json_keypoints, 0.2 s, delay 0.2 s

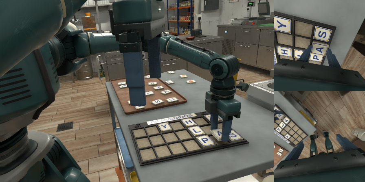R 412 -61 302, 0 0 -100, 0 -100 0, 110. L 557 222 39, -1 0 -100, 45 -89 0, 51. Base. Camera 488 -353 404, -29 89 -36, 96 28 -9
{"right": {"points": [412.0, -61.1, 421.9, 412.0, 3.9, 301.9, 412.0, -126.1, 301.9]}, "left": {"points": [557.6, 222.3, 158.9, 572.5, 190.4, 38.9, 540.7, 253.6, 39.0]}, "base": [0.0, 0.0, 0.000]}

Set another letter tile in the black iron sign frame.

{"right": {"points": [412.0, -61.2, 421.8, 412.0, 3.8, 301.8, 412.0, -126.2, 301.8]}, "left": {"points": [553.9, 222.9, 154.3, 567.9, 195.7, 34.4, 540.1, 249.9, 34.3]}, "base": [-0.1, 0.2, 0.000]}
